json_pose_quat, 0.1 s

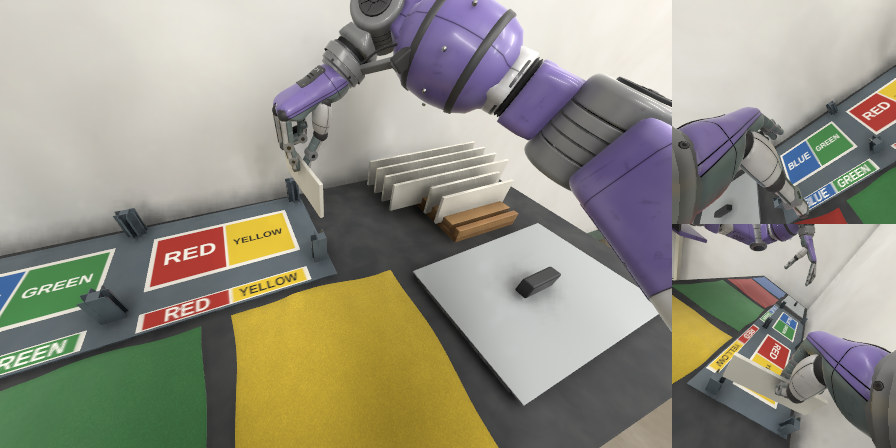R 584 -104 136, 0 12 -99, -2 99 12, 0, tips 15 39 124, 16 54 126, 7 45 63, -10 43 56. L 470 361 228, 0 0 -100, -100 0 0, 96, tips 15 12 123, 21 -106 124, 4 -106 125, -12 -107 122. Base. Head -20 41. Camera 212 -29 336, 71 -26 -66, -34 -94 0
{"right": {"position": [0.584, -0.104, 0.136], "rotation": [0.001, -0.008, 0.998, 0.063], "gripper": 0.000, "thumb": [0.015, 0.039, 0.124], "index": [0.016, 0.054, 0.126], "middle": [0.007, 0.045, 0.063], "ring": [-0.010, 0.043, 0.056]}, "left": {"position": [0.470, 0.361, 0.228], "rotation": [0.000, 0.707, -0.707, 0.000], "gripper": 0.096, "thumb": [0.015, 0.012, 0.123], "index": [0.021, -0.106, 0.124], "middle": [0.004, -0.106, 0.125], "ring": [-0.012, -0.107, 0.122]}, "base": [0.000, 0.000, 0.000], "head": [-0.350, 0.721]}

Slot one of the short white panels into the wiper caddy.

{"right": {"position": [0.584, -0.104, 0.124], "thumb": [0.022, 0.068, 0.111], "index": [0.022, 0.025, 0.111]}, "left": {"position": [0.470, 0.360, 0.228]}}
